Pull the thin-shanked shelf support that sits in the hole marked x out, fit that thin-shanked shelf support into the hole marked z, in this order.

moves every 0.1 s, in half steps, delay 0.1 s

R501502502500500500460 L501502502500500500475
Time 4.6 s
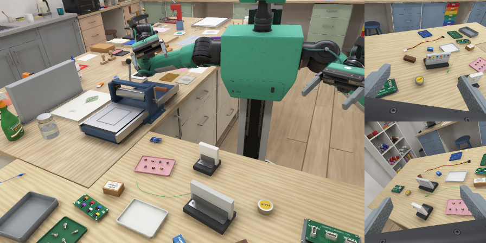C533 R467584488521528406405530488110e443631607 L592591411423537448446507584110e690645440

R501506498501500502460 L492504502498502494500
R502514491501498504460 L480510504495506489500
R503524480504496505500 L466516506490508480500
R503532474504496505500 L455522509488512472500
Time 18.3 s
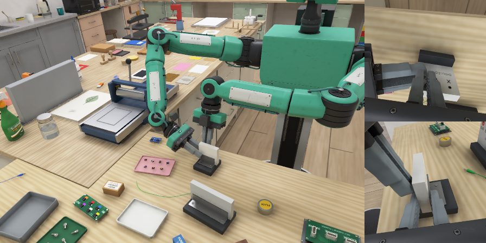C533 R511656439577537447443501418019e470579541 L513649442486597479583500444007e605601416

L498500494499500502500
hold
hold
L501500498
L502500501e500508500
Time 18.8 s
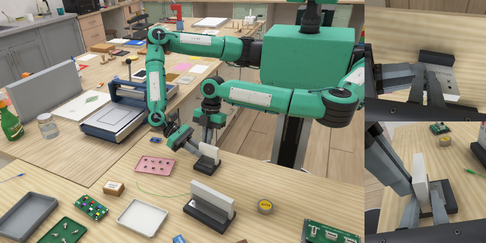C533 R511656439577537448443501418019e470579540 L513649442486597479583500444007e605601416

hold
R504502501500500500500
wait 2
L502500499
R504502501500500500519 L501500498500500500514
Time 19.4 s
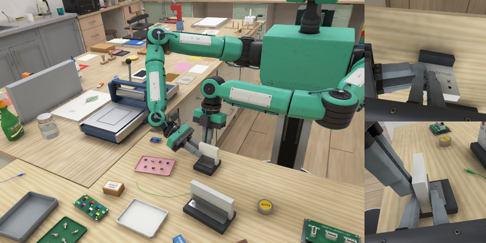C533 R511656439577537447443501418019e470579541 L513649442485596478583500444007e605602416

hold
hold
hold
hold
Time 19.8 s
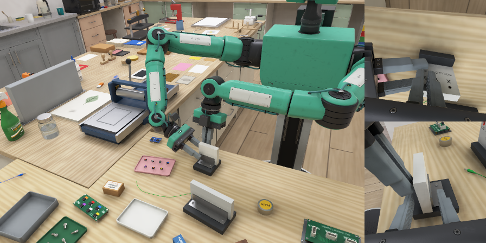C533 R511657439577537447443501418038e470579541 L513649442485597479583500444007e605602416

hold
L503498503
R494496508 L507488509
R484488515e504482505 L510474514501500502500
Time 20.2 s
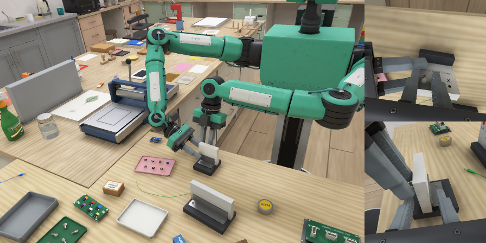C533 R511657439577537447443501418038e470579541 L513649442485597478583500444021e605602416

R464478527502502506500e507464519 L511460516501502510500
R451468533503506512500e510458535 L509452518502506520540
R449466533507512519500 L507446517503506526540
R454468530509514524500 L505446517506508527540
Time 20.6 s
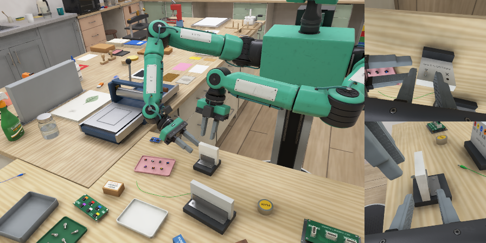C533 R504653443574540446442500419038e471573546 L514641445478595479581506442028e608599413

R459468524512514528500 L502442514506508529520
R460468522512516528500 L501442512504508530500
R466468520511514524500 L501446510503506526500
R474472518508512521500 L500456508504504520500
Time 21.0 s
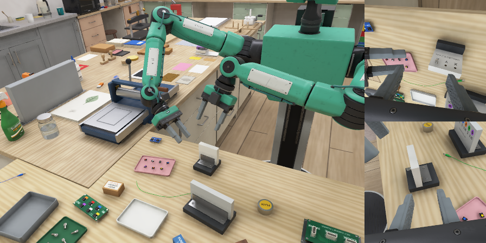C533 R494645449557558443433493426038e475561555 L514628448456588485574526438070e614597408

R486484508506506513500 L501474504503502512500
R497494503502502506500
hold
hold
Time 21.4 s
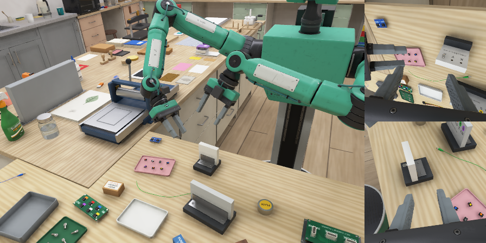C533 R491642451551564442431491429038e479553557 L514623449449585487571533438070e617596406

R504500501
hold
hold
hold
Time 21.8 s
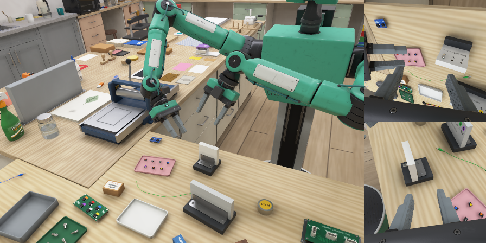C533 R491642451551564442431490429038e479553557 L514623449449585487571532438070e617596406

hold
hold
hold
hold
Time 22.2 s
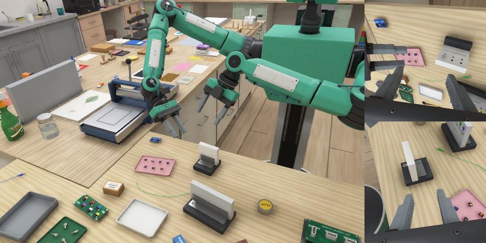C533 R491642451551564442431490429038e479553557 L514623449449585487571532438070e617596406

hold
hold
hold
hold
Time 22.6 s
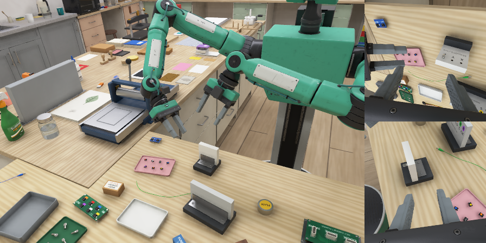C533 R491642451551564442431490429038e479553557 L514623449449585487571532438070e617596406

done
